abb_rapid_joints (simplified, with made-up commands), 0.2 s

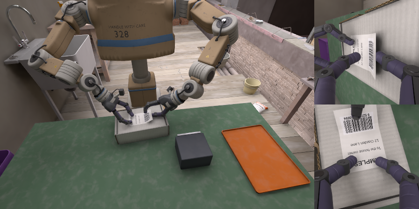R joints 59 27 -67 91 -63 -12 146, 416 -54 87, 11 58 -80, 99 -15 3, 29, tips 0 -24 146, 0 22 146. L joints 84 22 -118 74 -19 39 67, 409 35 99, -20 -76 -62, -5 64 -77, 21, tips 0 21 145, 0 -17 146. Torso joints 535. Base. Camera 940 49 615, -75 3 -66, 9 99 -5
T_ROB_R: MoveAbsJ [59.4,27.2,-66.7,91.3,-63.5,-11.6,146.2], v10, fine, tool0;
T_ROB_R: g_MoveTo 28.9;
T_ROB_R: Set_thumb [0.0,-23.8,146.0];
T_ROB_R: Set_index [0.0,21.7,146.4];
T_ROB_L: MoveAbsJ [84.0,22.4,-117.9,74.3,-19.3,38.6,66.6], v10, fine, tool0;
T_ROB_L: g_MoveTo 21.3;
T_ROB_L: Set_thumb [0.0,20.5,145.3];
T_ROB_L: Set_index [0.0,-17.4,146.2];
Set_torso [535.0];
Set_base [0.0,0.0,0.0];

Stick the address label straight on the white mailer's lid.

T_ROB_R: MoveAbsJ [59.1,27.2,-67.2,90.8,-63.5,-12.3,145.6], v40, fine, tool0;
T_ROB_R: g_MoveTo 32.2;
T_ROB_R: Set_thumb [0.0,-24.0,146.2];
T_ROB_R: Set_index [0.0,25.2,147.4];
T_ROB_L: MoveAbsJ [84.6,23.5,-118.2,74.9,-19.8,38.8,66.3], v30, fine, tool0;
T_ROB_L: g_MoveTo 26.4;
T_ROB_L: Set_thumb [0.0,25.4,146.2];
T_ROB_L: Set_index [0.0,-17.9,146.2];
